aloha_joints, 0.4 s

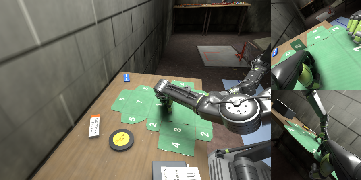R joints -6 31 -59 119 -51 -44 70, 330 -17 794, 51 22 -83, 77 31 55, 26, tips 16 18 106, 16 75 108, 6 44 74, -10 40 66, -21 39 60. L joints 60 15 -73 56 94 -63 -51, 511 11 798, -17 1 -99, -13 99 4, 25, tips 16 -19 106, 17 -73 107, 6 -44 74, -10 -40 66, -21 -39 59. Torso joints 443. Base. Camera 472 654 1356, 28 -78 -56, -95 -30 -6
[1.042, 0.257, -1.274, 0.974, 1.648, -1.096, -0.887, 0.26, 0.016, -0.019, 0.106, 0.017, -0.073, 0.107, 0.006, -0.044, 0.074, -0.010, -0.040, 0.066, -0.021, -0.039, 0.059, -0.099, 0.534, -1.030, 2.081, -0.897, -0.771, 1.217, 0.27, 0.016, 0.018, 0.106, 0.016, 0.075, 0.108, 0.006, 0.044, 0.074, -0.010, 0.040, 0.066, -0.021, 0.039, 0.060, 0.443, 0.000, 0.000, 0.000]

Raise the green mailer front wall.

[1.030, 0.243, -1.288, 0.941, 1.636, -1.093, -0.896, 0.34, 0.016, -0.018, 0.107, 0.014, -0.086, 0.112, 0.006, -0.044, 0.073, -0.010, -0.040, 0.066, -0.021, -0.039, 0.059, -0.038, 0.530, -1.017, 2.080, -0.802, -0.780, 1.169, 0.27, 0.016, 0.018, 0.106, 0.016, 0.075, 0.108, 0.006, 0.044, 0.074, -0.010, 0.040, 0.066, -0.021, 0.040, 0.060, 0.442, 0.000, 0.000, -0.001]
